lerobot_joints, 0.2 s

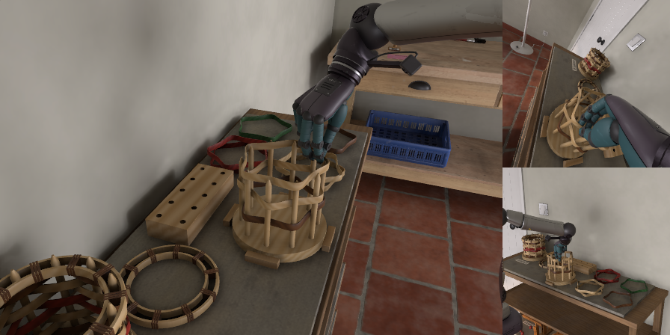R joints -30 21 -58 96 59 79 -104, 504 4 172, 3 4 -100, 47 88 5, 0, tips 15 42 124, 24 53 125, 6 53 125, -10 43 56, -22 42 51. Torso joints 581. Base. Camera 390 637 525, 31 -80 -52, -93 -36 1
{"j1.pos": -30.0, "j2.pos": 21.1, "j3.pos": -57.8, "j4.pos": 95.6, "j5.pos": 59.3, "j6.pos": 79.3, "j7.pos": -103.7, "grip.pos": 0, "thumb_x.pos": 15.3, "thumb_y.pos": 41.6, "thumb_z.pos": 124.3, "index_x.pos": 24.1, "index_y.pos": 52.9, "index_z.pos": 124.7, "middle_x.pos": 6.3, "middle_y.pos": 52.7, "middle_z.pos": 125.5, "ring_x.pos": -10.4, "ring_y.pos": 42.9, "ring_z.pos": 55.9, "little_x.pos": -22.2, "little_y.pos": 42.0, "little_z.pos": 50.7, "t1.pos": 580.8, "forward.pos": 0.0, "left.pos": 0.0, "turn_left.pos": 0.0}

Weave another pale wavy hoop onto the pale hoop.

{"j1.pos": -29.4, "j2.pos": 21.9, "j3.pos": -57.0, "j4.pos": 97.5, "j5.pos": 60.4, "j6.pos": 77.8, "j7.pos": -105.9, "grip.pos": 0, "thumb_x.pos": 21.3, "thumb_y.pos": 81.6, "thumb_z.pos": 100.0, "index_x.pos": 18.7, "index_y.pos": 33.8, "index_z.pos": 114.7, "middle_x.pos": 4.3, "middle_y.pos": 31.8, "middle_z.pos": 112.5, "ring_x.pos": -10.7, "ring_y.pos": 42.4, "ring_z.pos": 55.6, "little_x.pos": -21.8, "little_y.pos": 42.0, "little_z.pos": 50.6, "t1.pos": 580.8, "forward.pos": 0.1, "left.pos": 0.0, "turn_left.pos": 0.0}
